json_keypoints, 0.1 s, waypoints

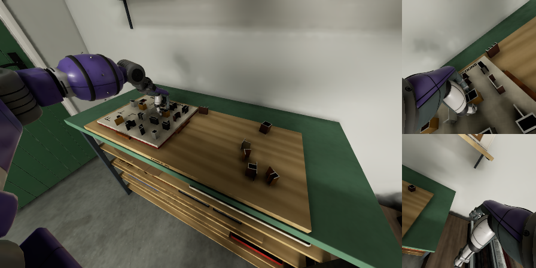R 369 -340 365, 0 0 -100, 97 -26 0, 96, tips 15 -12 123, 21 106 124, 4 106 125, -13 107 122. L 604 451 62, -2 0 -100, -100 0 2, 17, tips 15 -24 125, 16 -69 126, 7 -43 69, -10 -40 61. Base. Head 27 40. Camera 184 39 390, 68 35 -64, 45 -89 0
{"right": {"points": [369.1, -340.1, 485.0, 313.4, -324.9, 364.9, 425.5, -354.8, 365.2], "thumb": [15.0, -12.0, 123.1], "index": [21.1, 105.6, 124.2], "middle": [4.0, 106.3, 125.3], "ring": [-12.5, 106.7, 121.6]}, "left": {"points": [606.1, 451.3, 181.5, 585.6, 451.4, 61.9, 622.4, 451.5, 61.2], "thumb": [14.9, -24.0, 124.7], "index": [15.6, -68.5, 125.7], "middle": [6.8, -43.1, 68.7], "ring": [-9.7, -40.4, 61.5]}, "base": [0.0, 0.0, 0.000], "head": [0.472, 0.699]}

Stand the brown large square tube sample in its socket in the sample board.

{"right": {"points": [368.8, -340.3, 485.3, 313.1, -325.2, 365.1, 425.2, -355.0, 365.4]}, "left": {"points": [605.0, 450.8, 207.9, 584.9, 451.3, 88.1, 622.5, 451.5, 87.7], "thumb": [15.0, -23.4, 124.7], "index": [15.5, -68.1, 125.7], "middle": [6.3, -43.6, 72.3], "ring": [-9.7, -40.0, 64.7]}, "base": [0.1, -0.1, 0.000], "head": [0.463, 0.683]}
